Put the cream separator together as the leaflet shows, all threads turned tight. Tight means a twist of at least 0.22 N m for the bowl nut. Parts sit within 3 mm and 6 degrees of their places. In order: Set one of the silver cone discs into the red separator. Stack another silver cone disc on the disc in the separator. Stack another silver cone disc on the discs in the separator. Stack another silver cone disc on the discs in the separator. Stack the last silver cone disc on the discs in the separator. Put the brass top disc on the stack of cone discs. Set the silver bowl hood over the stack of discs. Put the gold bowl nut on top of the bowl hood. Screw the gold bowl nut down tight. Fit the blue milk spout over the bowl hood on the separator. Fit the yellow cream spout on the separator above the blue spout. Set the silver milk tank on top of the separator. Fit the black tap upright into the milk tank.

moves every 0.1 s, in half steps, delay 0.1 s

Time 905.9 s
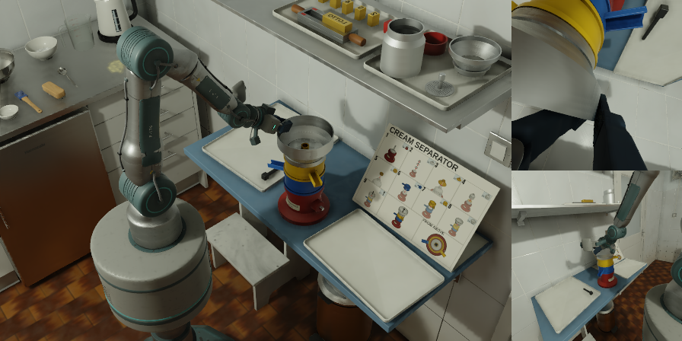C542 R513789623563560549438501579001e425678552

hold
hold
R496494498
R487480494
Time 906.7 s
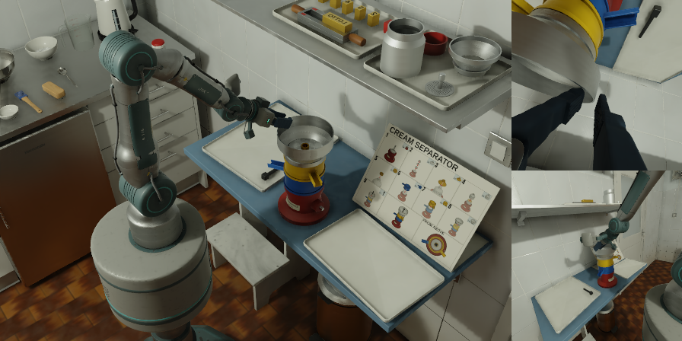C542 R508779620563559549438501578022e416677545

R431478559499480505500
R429508581499478505500
R431528580499480505500
R441556562499484505500
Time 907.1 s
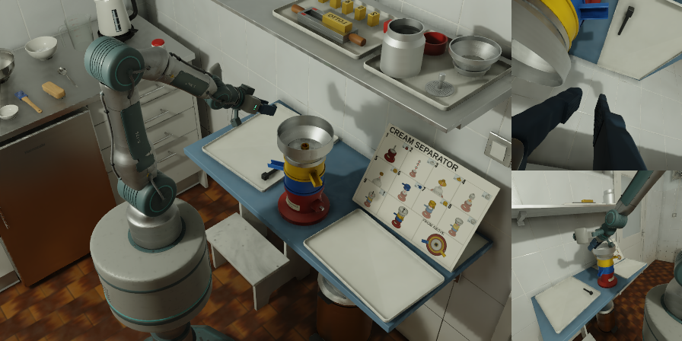C542 R494776632554562557428500569025e410677539

R457584541496492505500
R474600522495498503503
R485604511495502503500
R492606502497504502500
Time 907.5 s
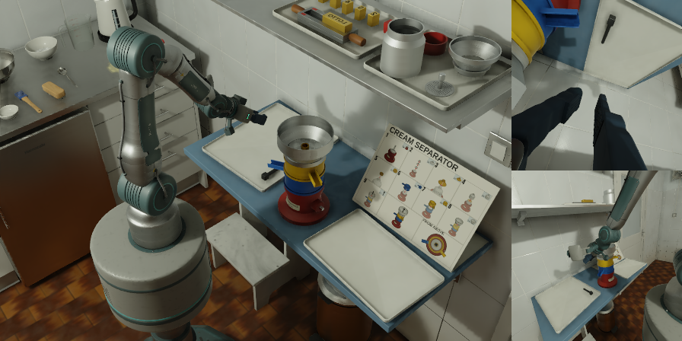C542 R486795640550566557425500566025e420678553

R495606496497504502504
R497606495498504504500
R500604496498504504500
R500606496497504502500
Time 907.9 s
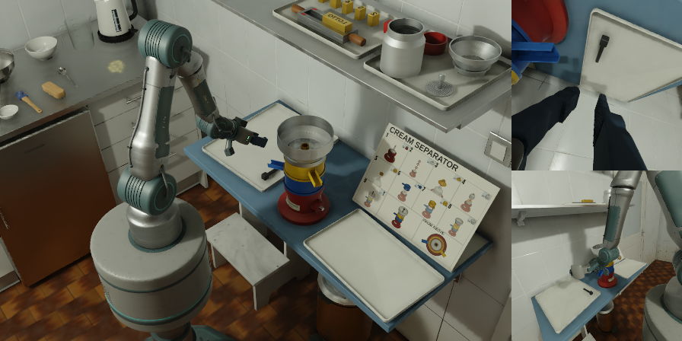C542 R486819641550568553427500569029e433685575

R500604496497504502500
R502600499497504502500
R503590501498504501500
R503564501498504501500
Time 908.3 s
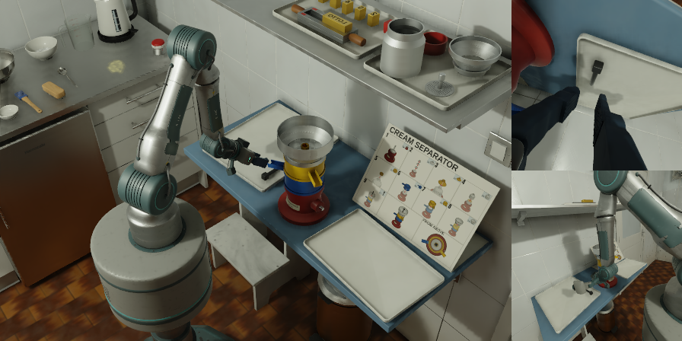C542 R486842641551570550430501571029e446701597

R502538499
R501514497
R501502497
hold
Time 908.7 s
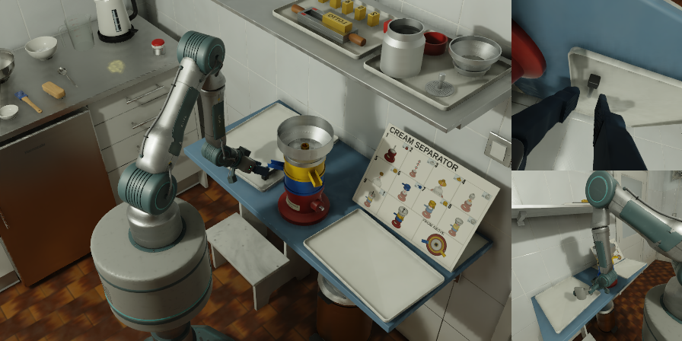C542 R487850641551571549431501572029e451710605

R499498498
hold
hold
hold
R499496498
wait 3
R505514504501500502500
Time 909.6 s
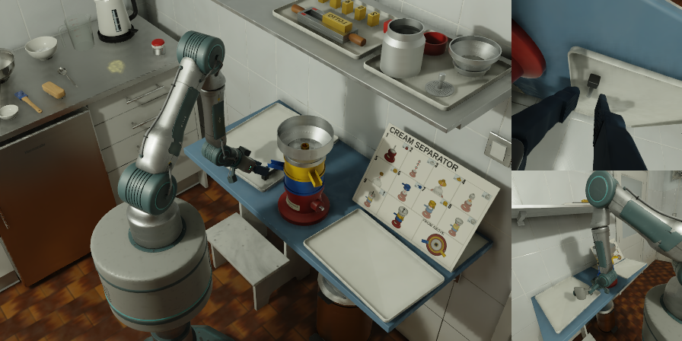C542 R487850642551571549431501572029e451710605

R513528511
R517536513500502500500
R516534511
R513524506
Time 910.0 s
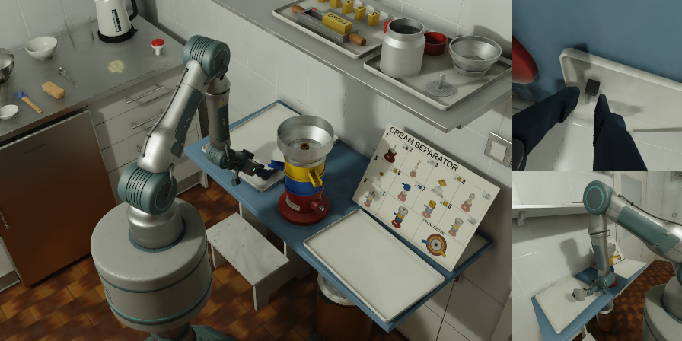C542 R490857644551571548431500573029e454715608

R510514501
hold
R501500497
R499498498501500502484
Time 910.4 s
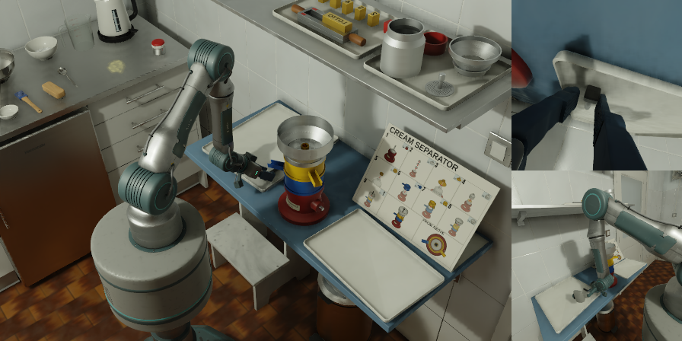C542 R492860645551571548431500573029e456720610

hold
hold
hold
hold
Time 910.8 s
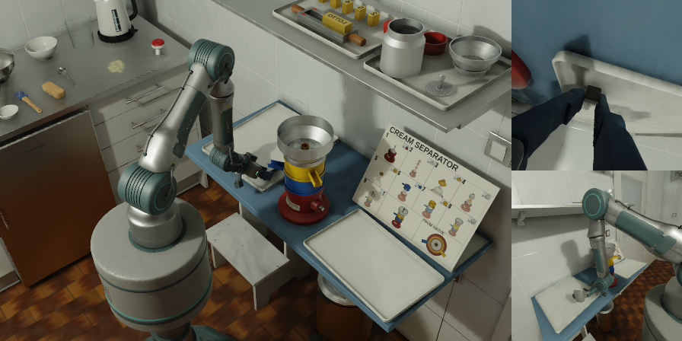C542 R492860645551571549431499573021e457720610

hold
R498474497
R497448495504504502500
R492420491511512510500
R488400488517522518500
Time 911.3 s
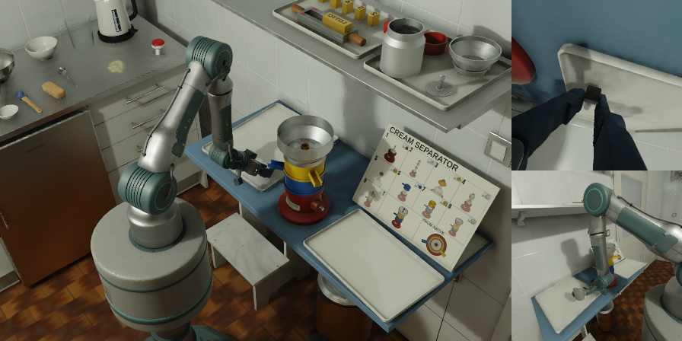C542 R492855645551571549432498573021e455715607

R483392487523530524500
R479398484528534528500
R479402484530536531500
R481402483528536532500
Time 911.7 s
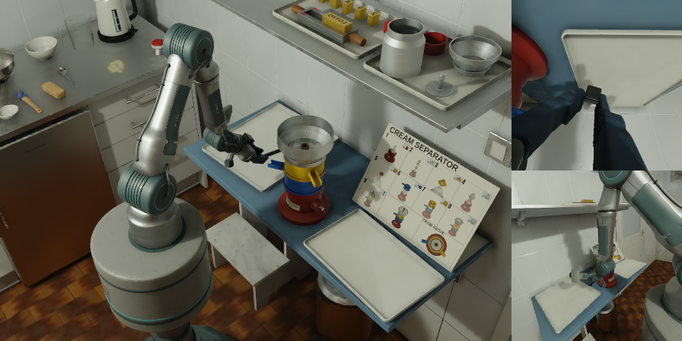C542 R488833642549571550451475584021e443695590

R480400482528534532500
R478402483528534532500
R478400483526532533500
R478398483523528531500
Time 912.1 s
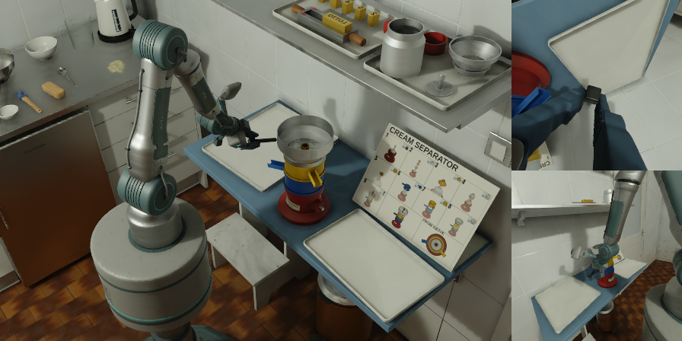C542 R483812639545572553484448584021e429682567

R480394482514516520500
R478392483508504509500
R477392481505496504500
R478392478503498505500
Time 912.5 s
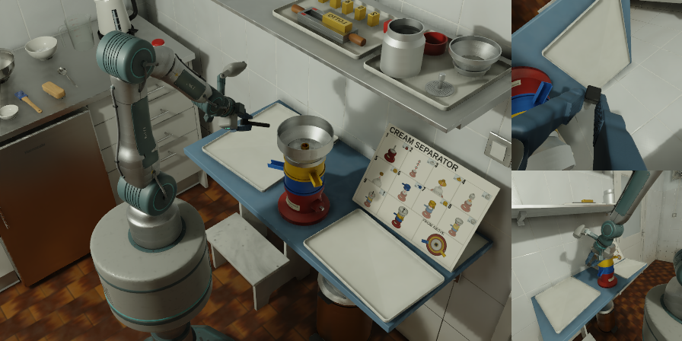C542 R479789635541573556505438578021e413677543

R486400471507510512500
R497412463514526520500
R506432459517536525500
R514450457518542527500
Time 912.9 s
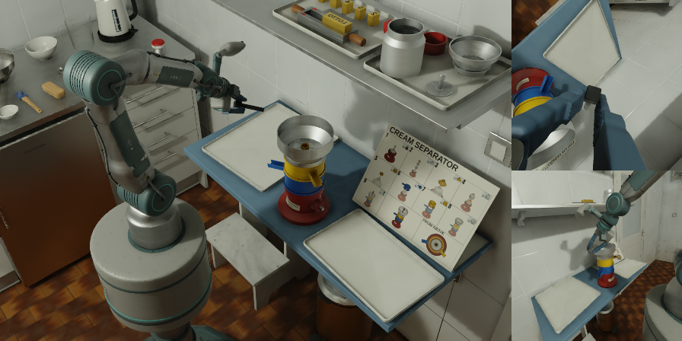C542 R476768628539573557517434573021e399679525

R519464454518546527500
R523470449518546527500
R529478446519546524500
R534486443518548522500
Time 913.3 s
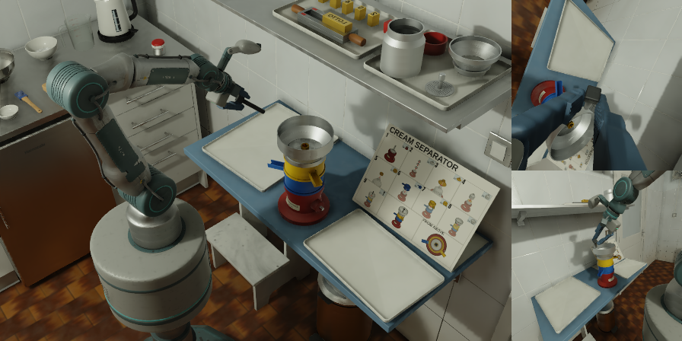C542 R480759618541573554553432552021e391681519

R536494439518548522500
R538496438519548521500
R541498439518548519500
R542500441518548519500
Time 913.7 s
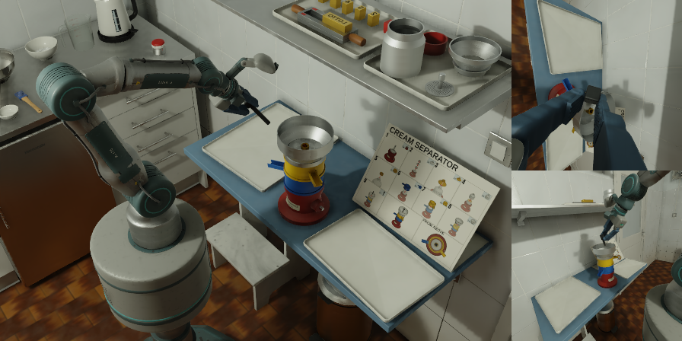C542 R487757606547573549577439518021e384683521

R543500442520548518500
R543500447520548518500
R544500453521548520500
R549500462523548519500
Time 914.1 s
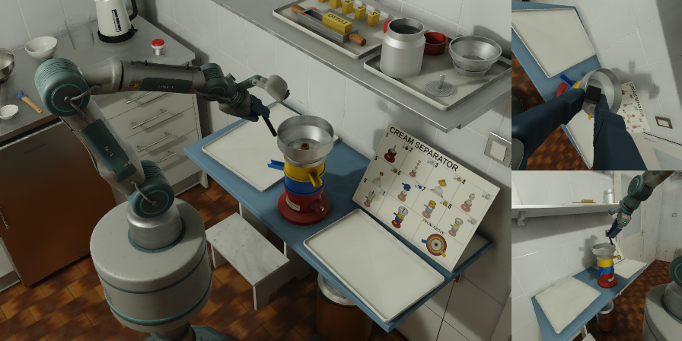C542 R496757594552573543585452479021e381683526

R554500473526546520500
R556500488528544520500
R565500515529540522500
R570502540531536521500
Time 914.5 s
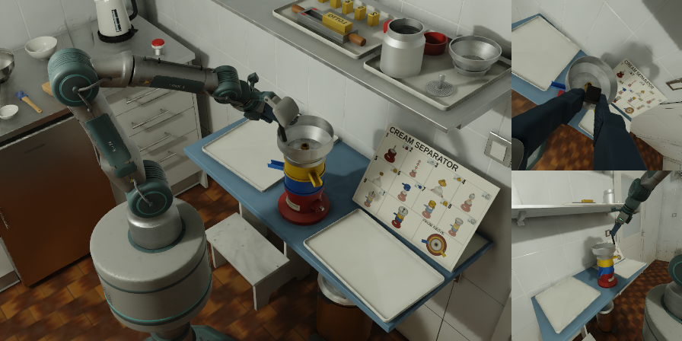C542 R507757588555574539577474442021e388680532

R566520549527528519500
R552538546521520513500
R535552533513512506500
R518556519
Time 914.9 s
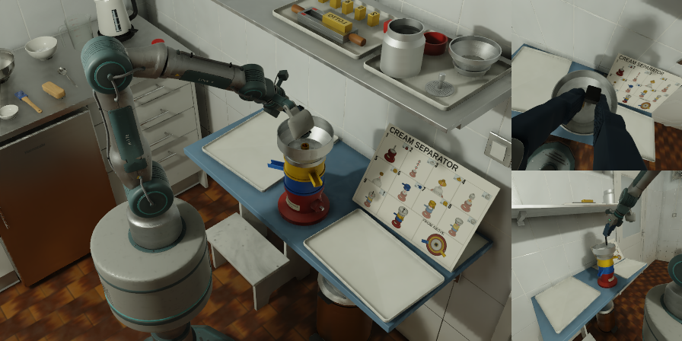C542 R522762598553574542564498423021e407677539

R508548509502500499500
R505534504
R503516501
hold
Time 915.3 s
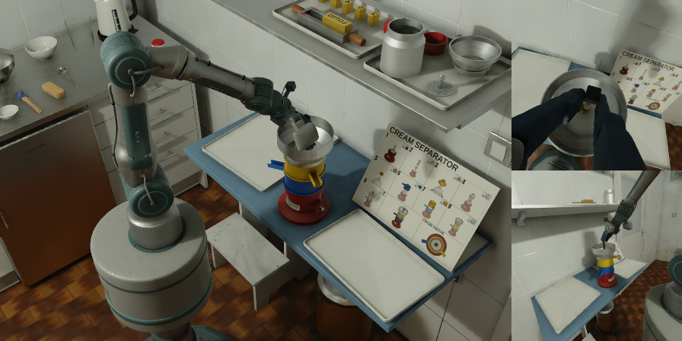C542 R526772601553573543563500422021e416677543

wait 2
R497498499
hold
R496498500
R497498502
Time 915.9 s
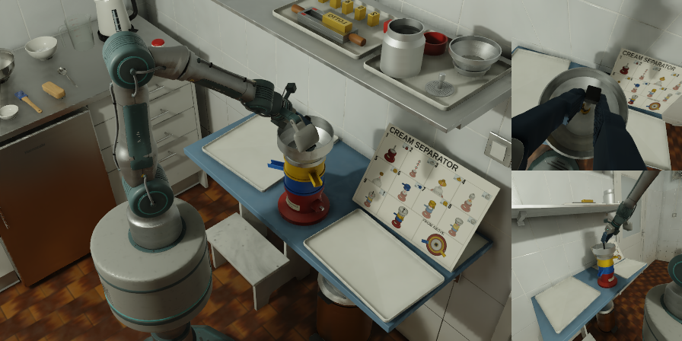C542 R526773601553573543563500422021e417677543

hold
R497498499
hold
hold
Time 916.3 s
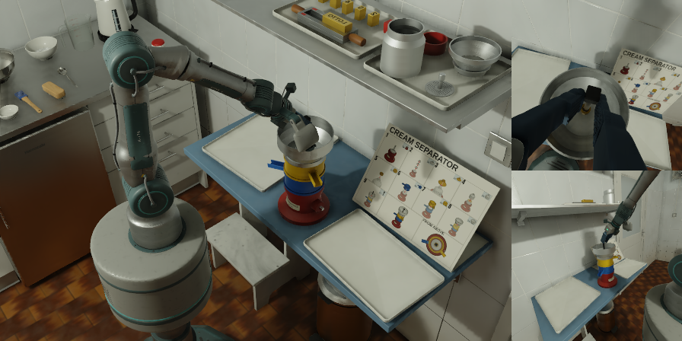C542 R526773601553573543563500422021e417677543

R497500499
R497504499500502500500
R497508499
R496510500501502502500
R496508500
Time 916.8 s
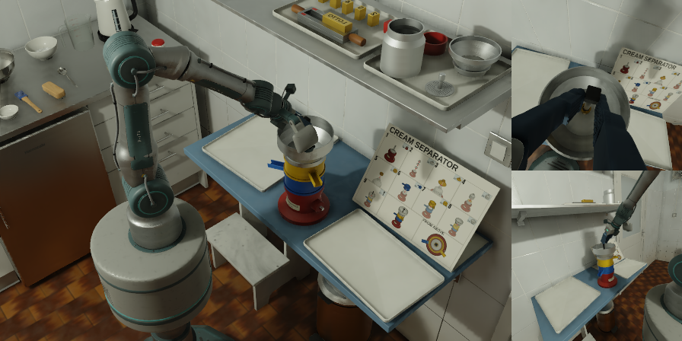C542 R526775601553573542562500422021e417677543

R497508499
R499508498
R497510499
R497510499
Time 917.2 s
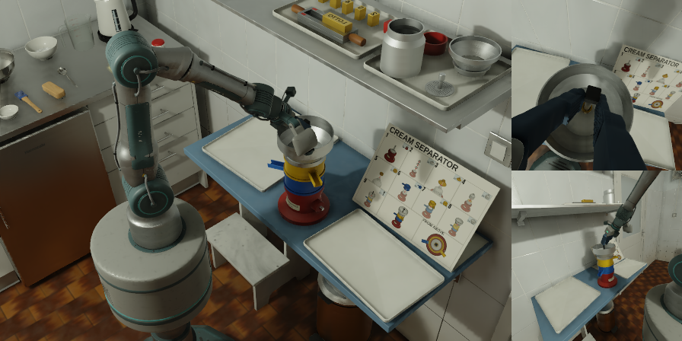C542 R525777601553574542562501421021e419677544

R497510499
R497508499
R497508499498500501500
R496508500
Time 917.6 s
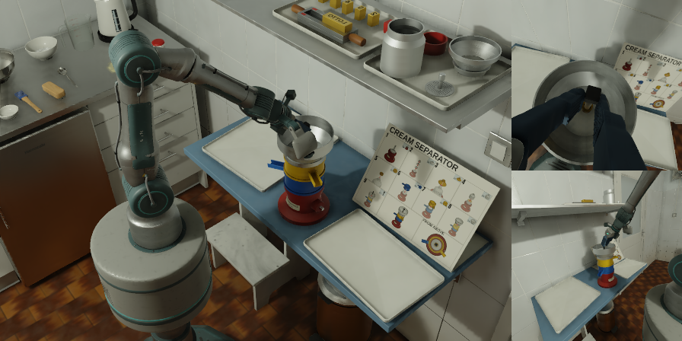C542 R525780602553574542562501421021e420677544

R497506499
R497506499500500500500
hold
R498498501500500500500
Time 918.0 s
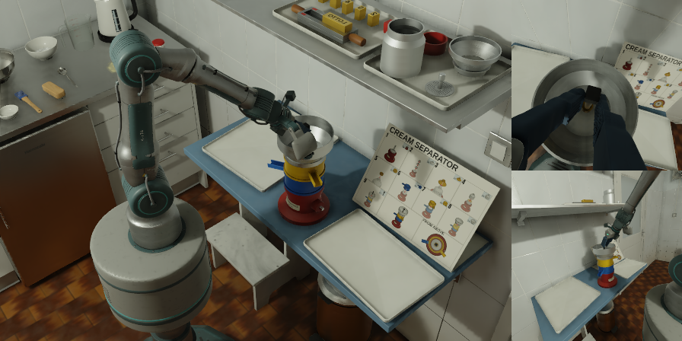C542 R525780602553573542562501421021e421677545

hold
hold
hold
hold
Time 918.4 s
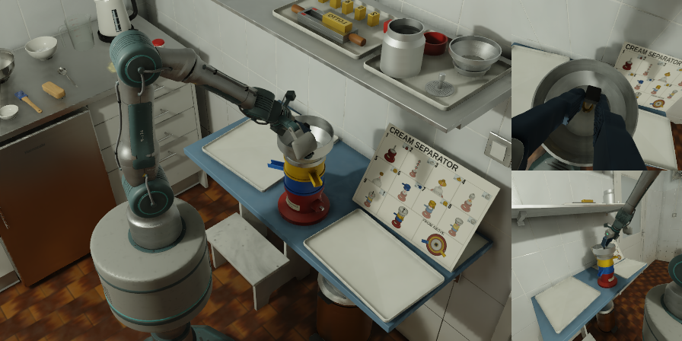C542 R525780602553574542562500421021e421677545

hold
hold
R498500501501500502500
R498502504
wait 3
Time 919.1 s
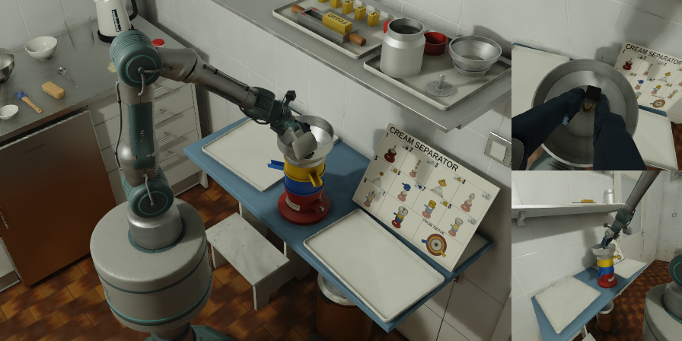C542 R525780602553574542562501421021e421677545

hold
R497500502501500502519
hold
R497498502
hold
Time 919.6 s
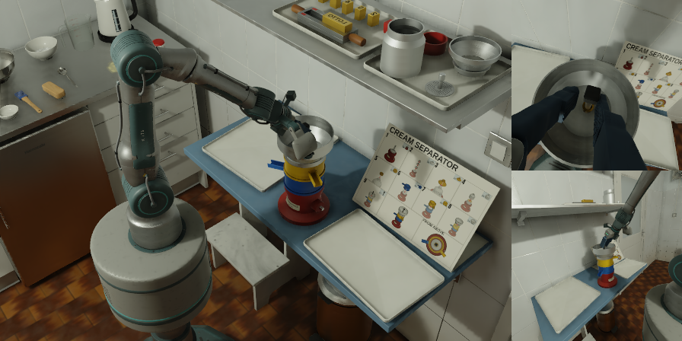C542 R525781602552574542562501421040e421677545

hold
R499494491499500498500
R497490483497502499505
R483476475500502500500
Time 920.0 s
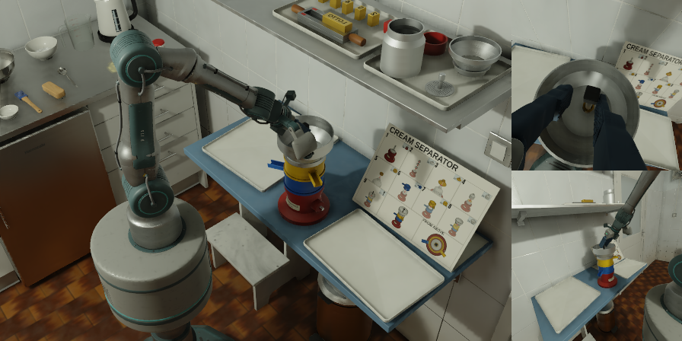C542 R525780602553574542562501421040e421677545

R465458467503500498510
R451446459503500494500
R442442453503504494505
R441442451505506492500
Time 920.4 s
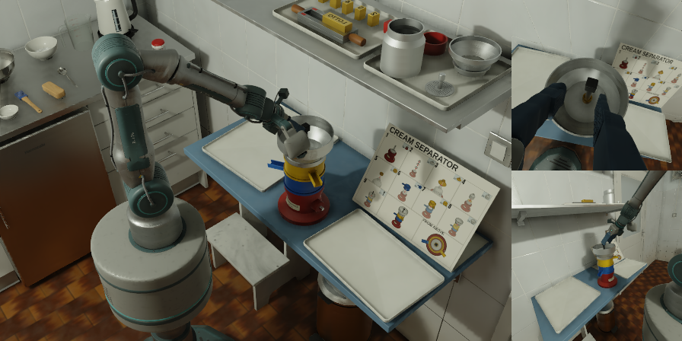C542 R519773595554572542561500421050e408677539

R444444452504506491504
R449448456504506491500
R453454460503506494500
R467468471502504496500
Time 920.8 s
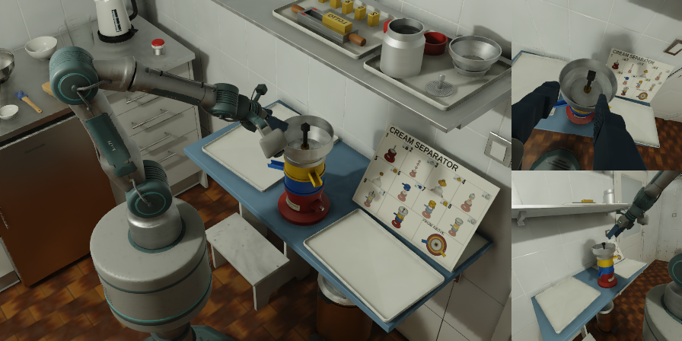C542 R506761585561567542557499418059e384681533

R480480482501504497500
R492492491
R498496497
hold
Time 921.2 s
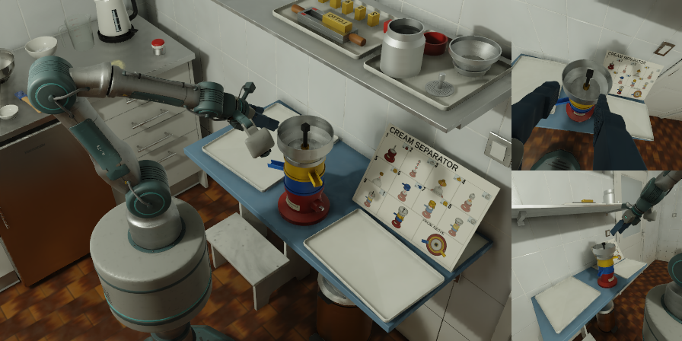C542 R501756580564565541555499416059e373685531

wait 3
R500498500
hold
hold
R499498498
hold
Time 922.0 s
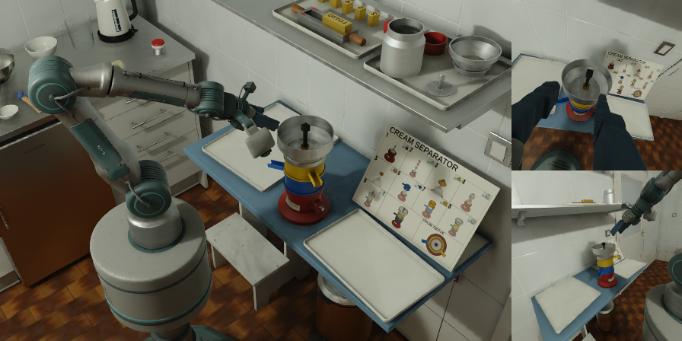C542 R501756580564565541555499416059e374685531

hold
hold
hold
hold
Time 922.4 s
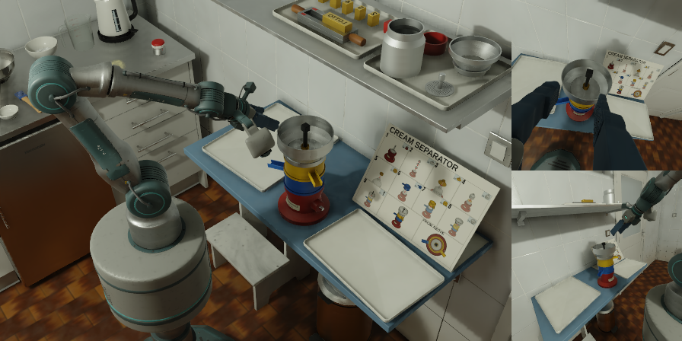C542 R501756580564565541555499416059e374685531

hold
hold
hold
hold
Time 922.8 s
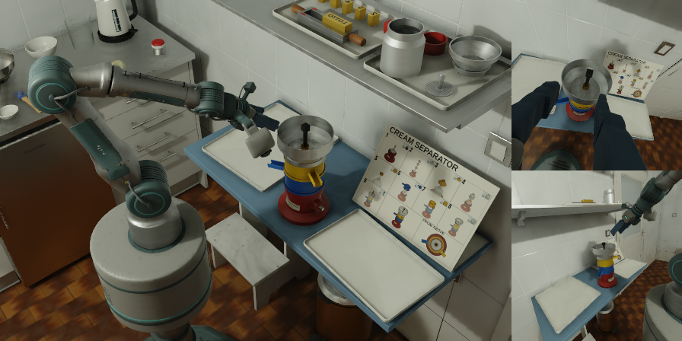C542 R501756580564565541555499416059e374685531

done
